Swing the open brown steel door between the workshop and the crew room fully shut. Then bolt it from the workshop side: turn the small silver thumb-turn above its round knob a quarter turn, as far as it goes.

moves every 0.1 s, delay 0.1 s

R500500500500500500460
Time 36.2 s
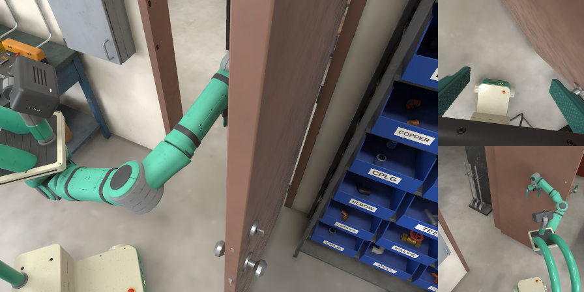C551 R512691416500600500532500405128e451655350

R497501494501499498460
R491503485502496495460
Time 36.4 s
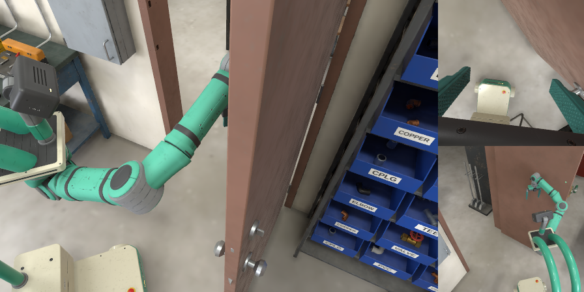C551 R512691416500600500532500405113e451655350

R485505474503494491460
R480506466505492488460
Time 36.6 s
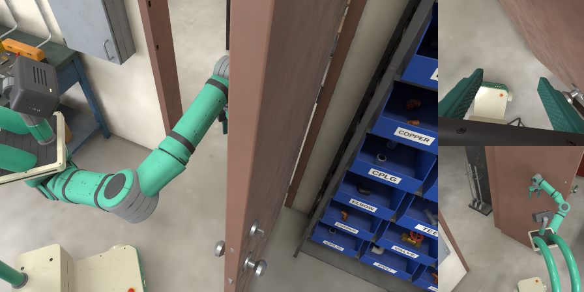C551 R508692410507600502537500407059e446656339

R477507459507490487460e459519434
R476508457507489487460e455527435
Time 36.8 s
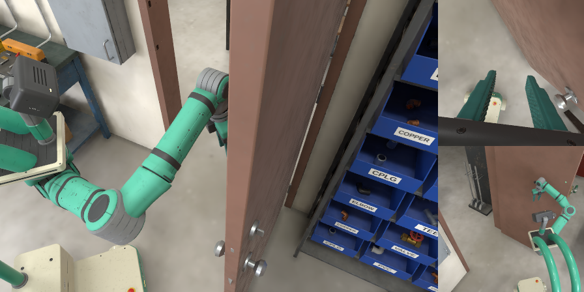C551 R505693404515599506541500409033e442658332

R477508457508489487481e454536439
R478509457508489487500e454545444
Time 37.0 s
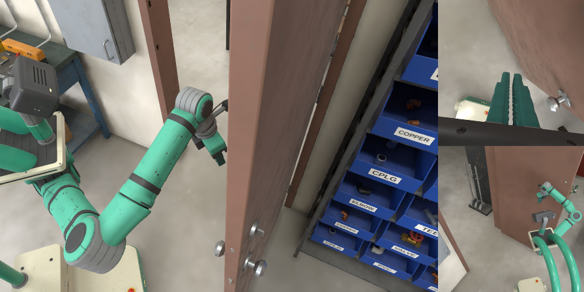C551 R500695395524596513549499413000e432663318

R480509457509489488500e454552450
R482509457509489488500e454557457
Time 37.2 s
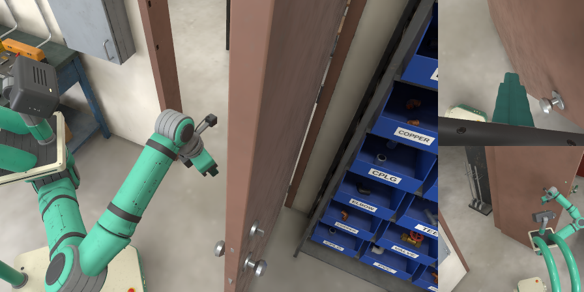C551 R495697386532592521556499417000e422673306

R484509455510489489500e455562464
R485509456510489489500
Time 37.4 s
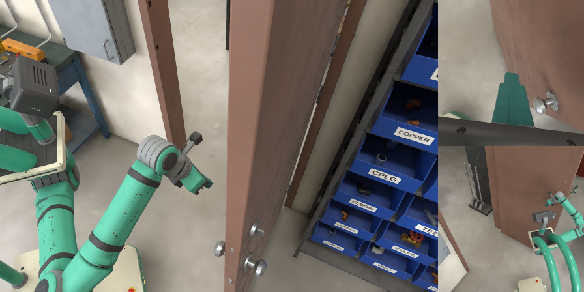C551 R491698376539587530562499422000e412685296

R487509456510489489500
R490509457511490489500
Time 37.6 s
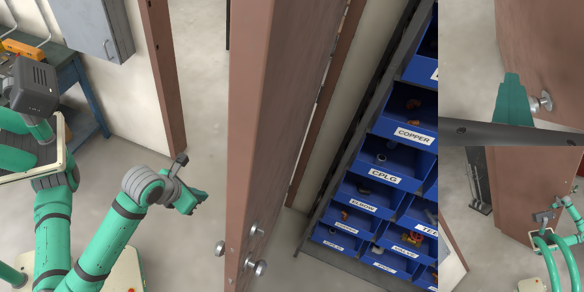C551 R488700367543581540568500427000e402699290

R493509458511490490500e472560495
R496509458511489491500e478554500
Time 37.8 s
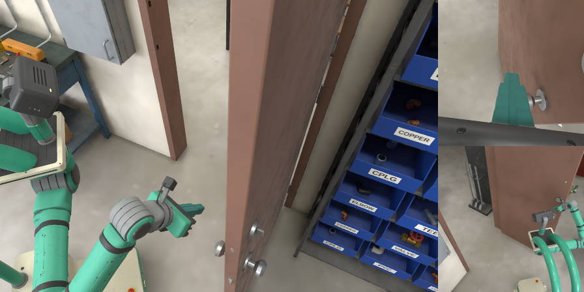C551 R486702358546573550574500432000e395714287

R499509457512489491500e486548505
R502510456513489492500e493543508
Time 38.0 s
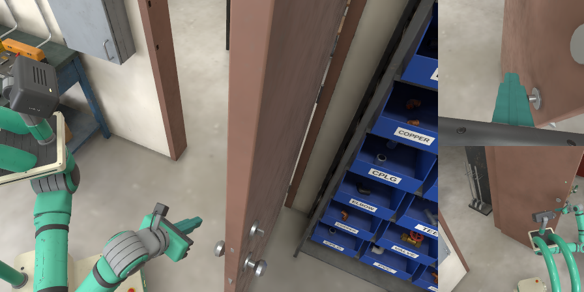C551 R485704346546563562580500440000e389731288

R507510455512489492500e502533509
R513510454512489493500e511522509
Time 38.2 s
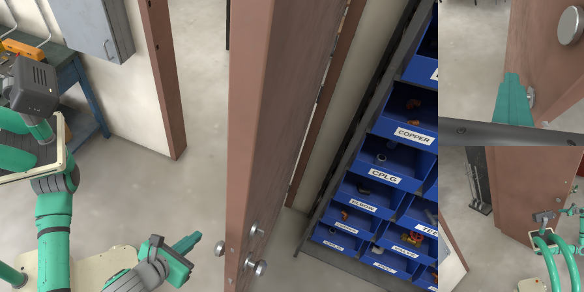C551 R486707336544554572585500447000e389739290

R520510455512489494500e520510508
R526510457511490494500e528498507
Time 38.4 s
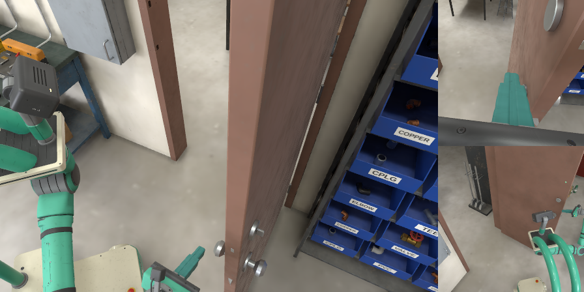C551 R489708329542547578588500453000e390741291

R534508463509491495500e536488507
R540505470508492496500e544477509
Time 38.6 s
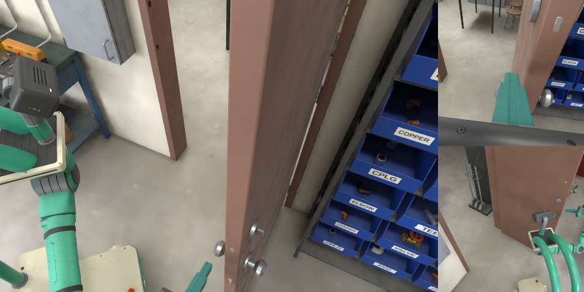C551 R496711318536537586592500461000e400739293

R544502480507493497500e548471512
R545500490507495498500e548469515
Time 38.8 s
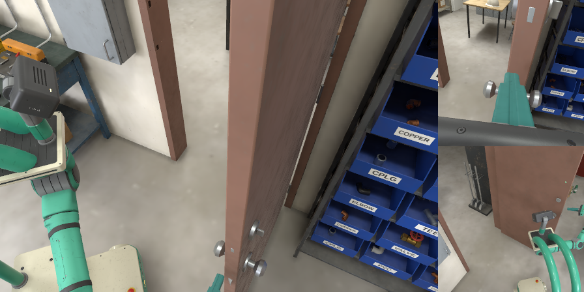C551 R503711313533532589594500466000e405737294

R543499503505497499500e543472516
R538499514501498500500
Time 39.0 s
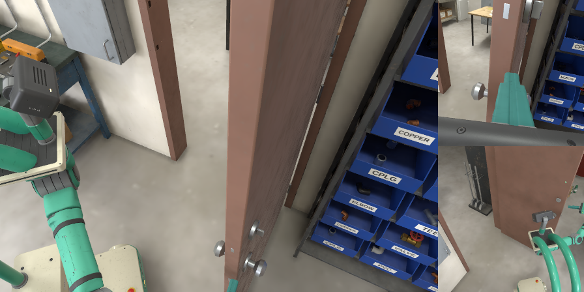C551 R512712312530526592595500469000e415730297

R529498525499499500500
R520498534499499500500
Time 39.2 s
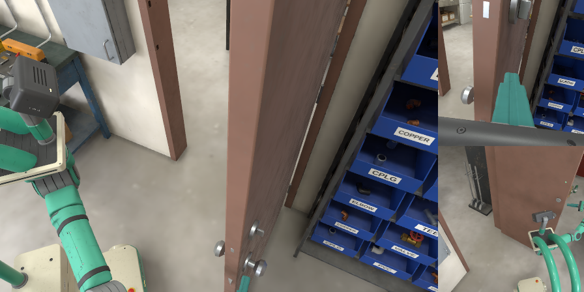C551 R519712315528525593596500471000e423726301

R509499536500499500500
R499499534500499500500e493521500
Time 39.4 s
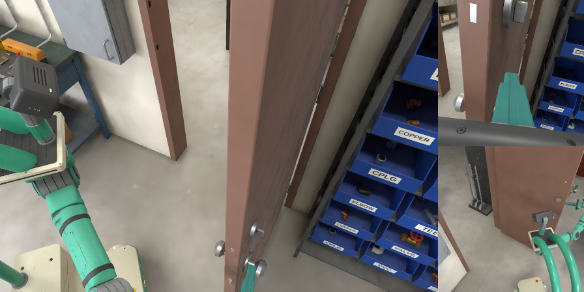C551 R523711323527526593596500472000e426727303

R489499529500498500500
R484499525500497500500
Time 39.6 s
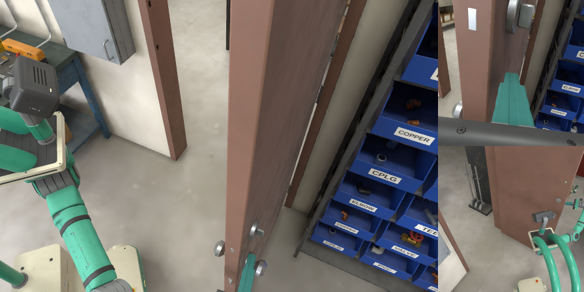C551 R521711331526526593596500473000e424734303

R479500524501497500500
R472500529501495500500
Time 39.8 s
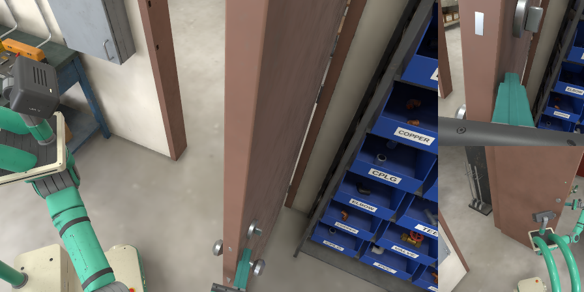C551 R518711333525526593597500474000e422735303

R466500532501493500500e485523499
R461500536501491500500e484523500
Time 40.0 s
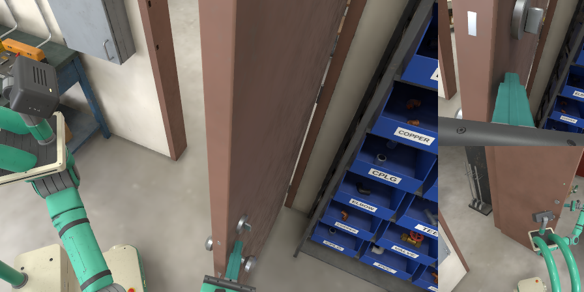C551 R512711339522525594597500477000e419741303

R457500541501490500500e486525503
R459500546501490500500e490525506
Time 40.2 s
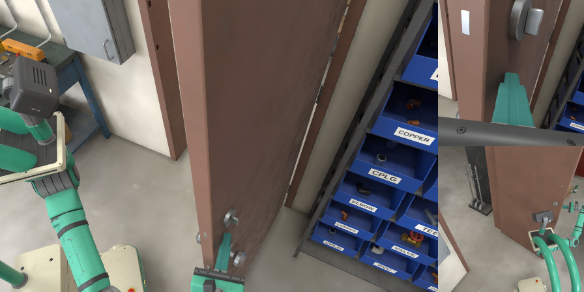C551 R502711348515524596599500485000e414748303

R465500541501491500500e493522506
R474500532501493500500e496516506
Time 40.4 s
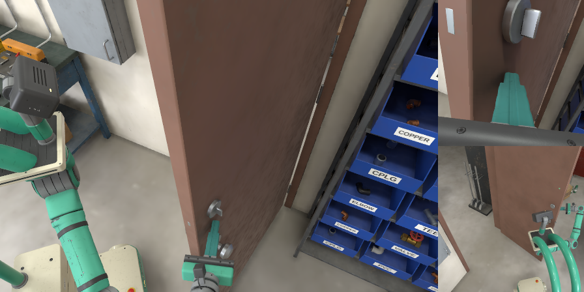C551 R494711358509523597600500491000e412753304

R485500519501496500500e498509504
R494500508
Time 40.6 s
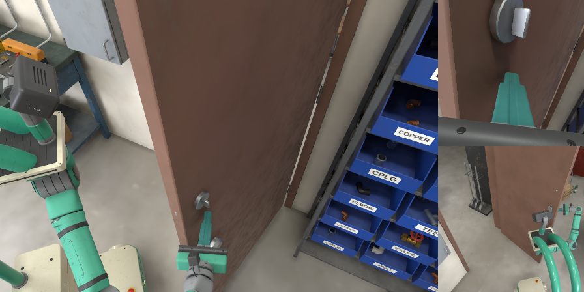C551 R491711362507523597600500493000e412755305

hold
hold
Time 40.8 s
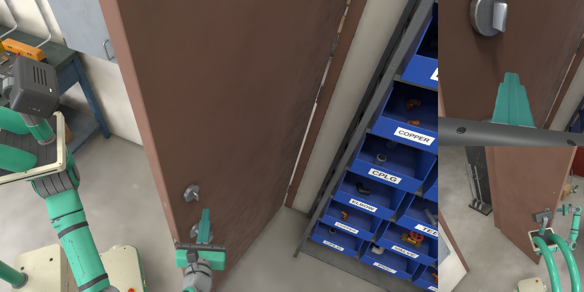C551 R490711363506523597600500494000e411756305

hold
R499500501
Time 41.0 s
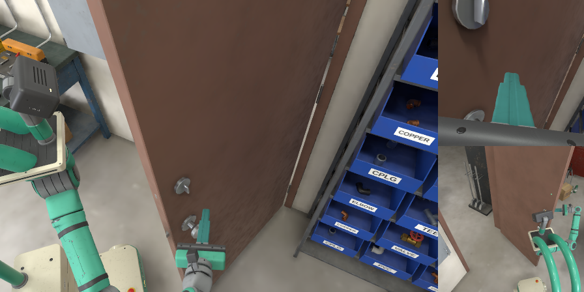C551 R490711363506522597600500494000e411756305

R493500510500498500500
R486499521501497500500
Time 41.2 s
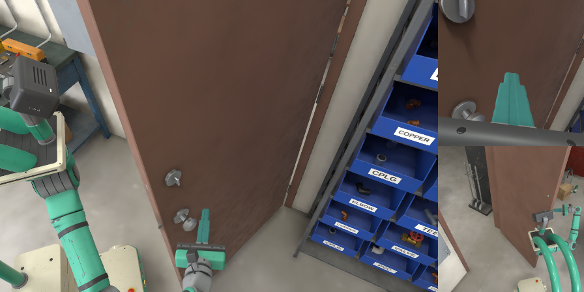C551 R489711363505522597600500494000e411756305

R480499535501496500500e497514506
R476499544501495500500e498515508
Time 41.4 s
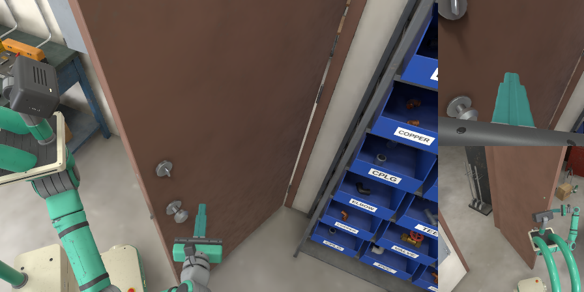C551 R486711369503522598600500497000e411758306

R475498550501494500500e502515510
R476497552502494500500e505514512
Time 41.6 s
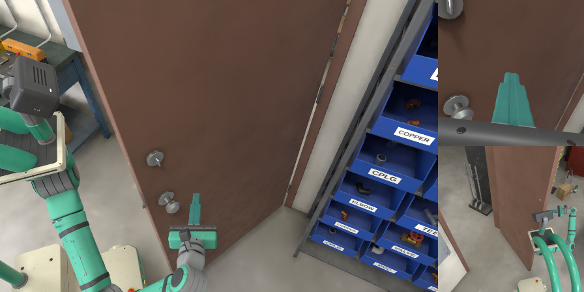C551 R481711379499521598600500501000e411761308

R478496553502494500500e508512513
R480496554502494500500e511510514
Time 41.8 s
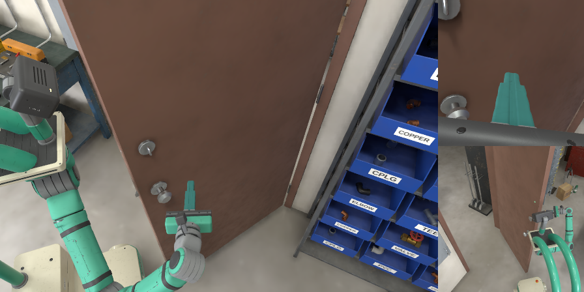C551 R475710393494520598600500506000e413765311

R482495555502494500500e515507514
R483495555502495500500e517505515
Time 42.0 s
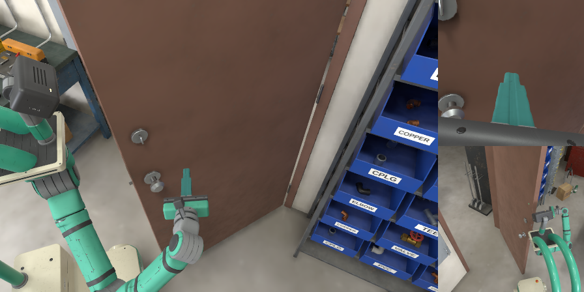C551 R472709402491519598600500509000e414766313

R484495555502495501500e519504516
R485495555502495501500e521502516
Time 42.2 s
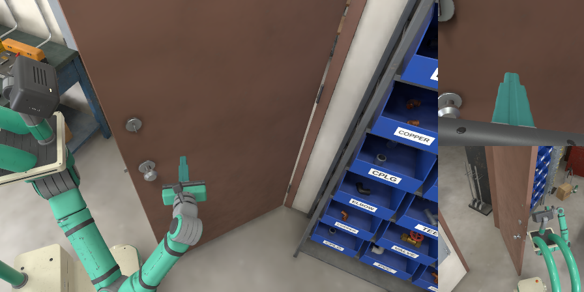C551 R468708414487518597599500513000e418767316

R487494555502496500500e523499517
R487494555502497500500e524498518
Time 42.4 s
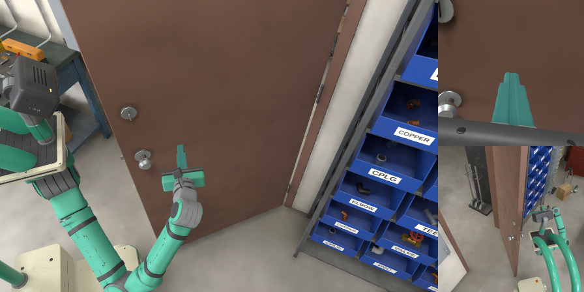C551 R464707428483517597598500517000e425767321

R487494556502497500500e525496519
R488494556502497500500e526494521
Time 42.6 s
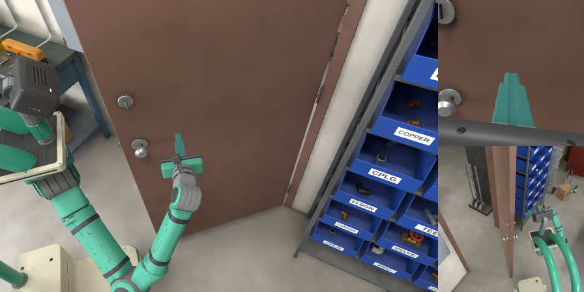C551 R462706440480516597598500520000e430766325

R488494555502498500500e527493522
R487494555501498501500e527492524
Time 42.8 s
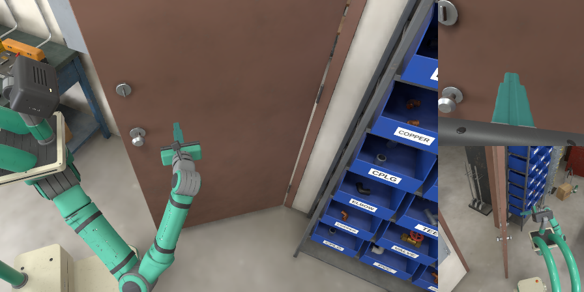C551 R459704452478515596598500522000e436764329

R487494555502498501500e527491525
R487494556e527489526
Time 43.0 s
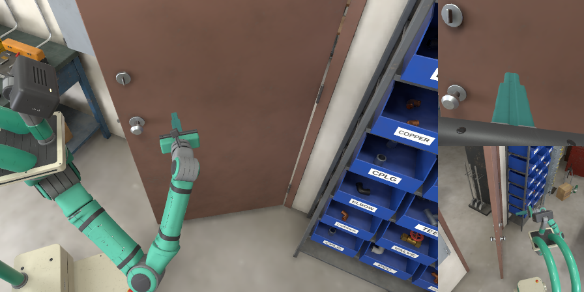C551 R457703461477515596597500523000e439763332

R486494555502500500500e526488528
R485495555e526487529
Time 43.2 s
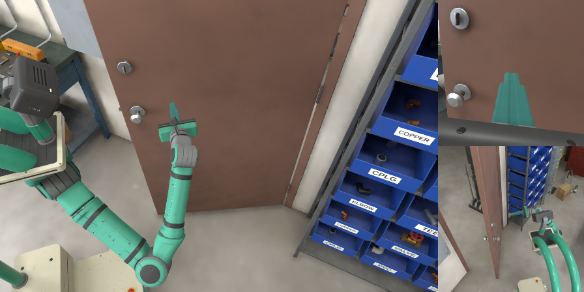C551 R454702473476514596597500525000e445760338

R484495554502501500500e525486530
R483495554502502500500e524483530
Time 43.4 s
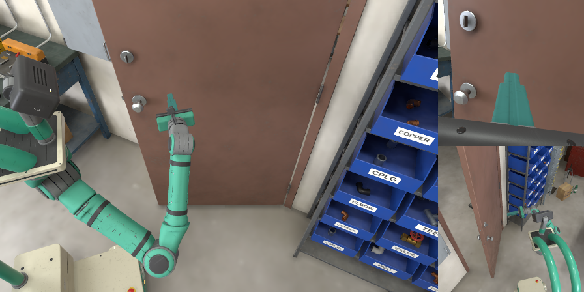C551 R449701487476512596597500525000e454756347

R482494554502503501500e523481531
R481495554502505501500
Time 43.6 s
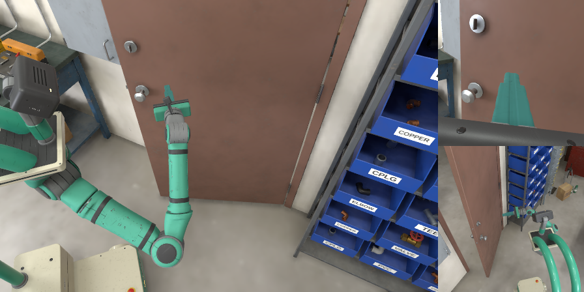C551 R446700496476512596597500524000e456754350

R481495553502506500500
R480494552502507500500
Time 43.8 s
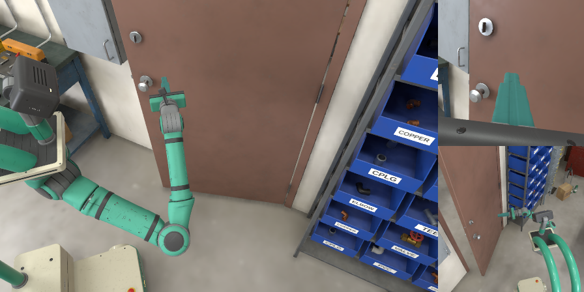C551 R442699508480510597598500521000e461749358

R480494553502508500500
R481494553502509500500
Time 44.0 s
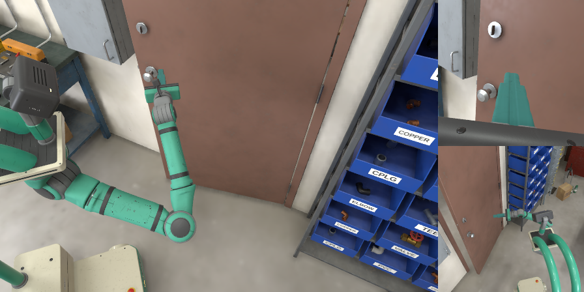C551 R437698519484509598599500516000e466746367

R482494553502509500500
R482494553502510500500
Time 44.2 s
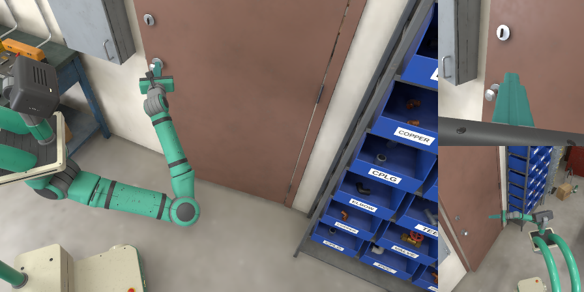C551 R433697530489508599599500511000e468746381

R483494553502511500500
R483494554502512500540e488504575
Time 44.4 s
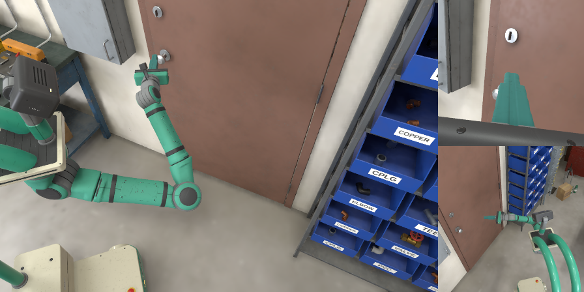C551 R428695544497507600600500503000e467748405

R485494554502513500540e484500573
R486494554502513500534e479498571
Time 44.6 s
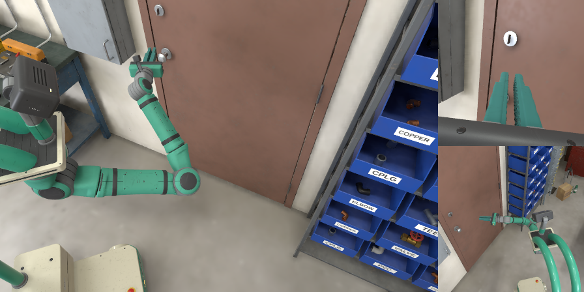C551 R425694553503506600600499497025e466748412

R488494554502513500500e476495568
R490494555502513500500e473492564
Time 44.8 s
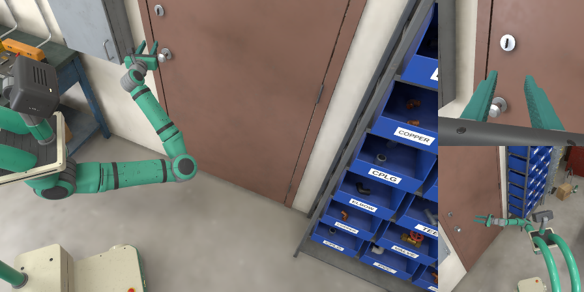C551 R422693564512505599599500488044e462747427

R492493555502513500500e471489560
R494493555502513500500e469487556
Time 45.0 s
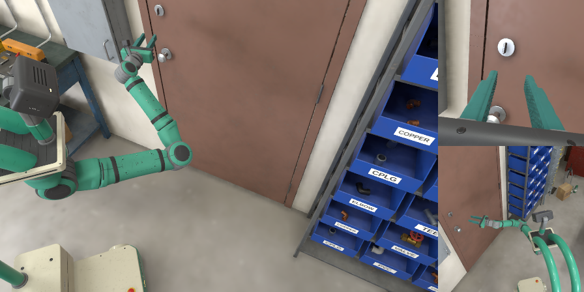C551 R419692576520504598598500480044e457745441

R497494552502512500500e469486549
R500494548502511499500e470486543
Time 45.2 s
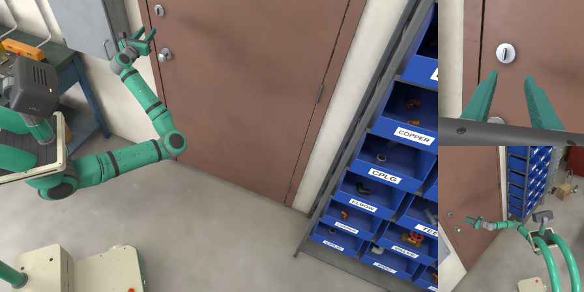C551 R418690590530502595595500470044e447740458

R502495542502510499500e473487536
R503496536501509499500
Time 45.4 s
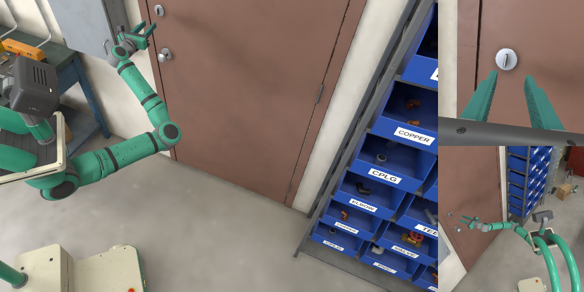C551 R418689597535501594594500465044e444739462

R504497529501507500500
R504497522501506500500
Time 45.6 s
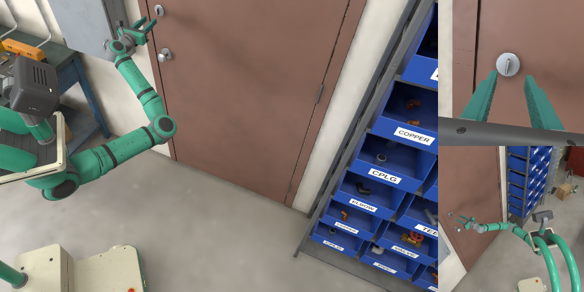C551 R418688604540500592592500460044e439736469

R503498512
hold
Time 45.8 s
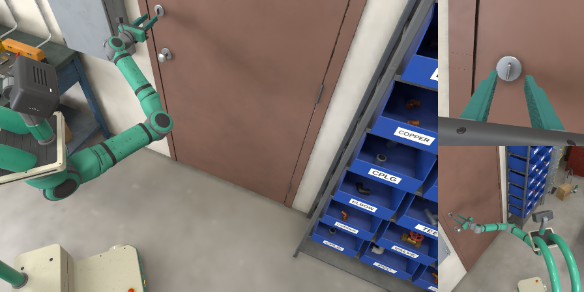C551 R418688608543500590590500457044e435734473

hold
hold
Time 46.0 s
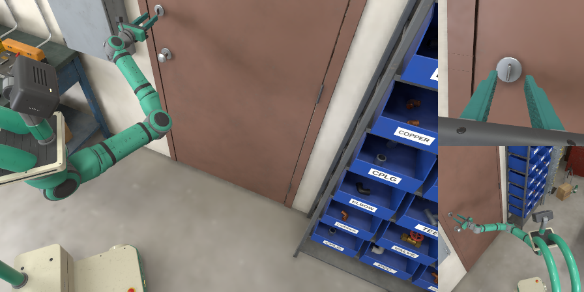C551 R418688609544500590590500456044e434734474

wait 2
R506502513
R510504526500500500480
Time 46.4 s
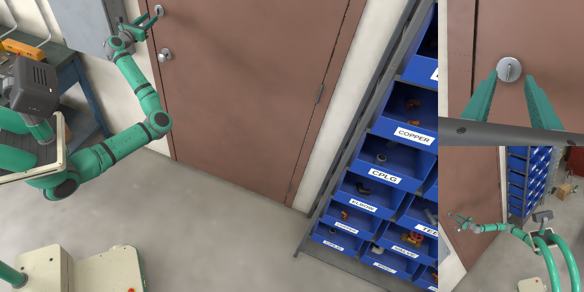C551 R419688609544500590590500456044e434734474

R511504530e491489510
R510501524
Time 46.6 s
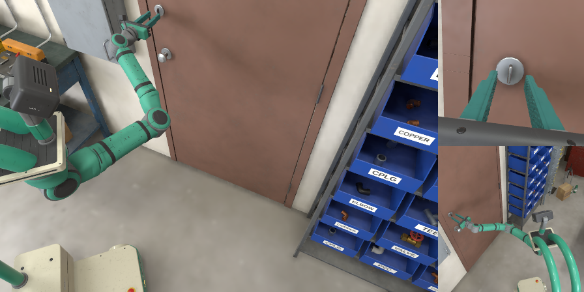C551 R421689616544500590590500456029e433733475

R508500517
R504500511
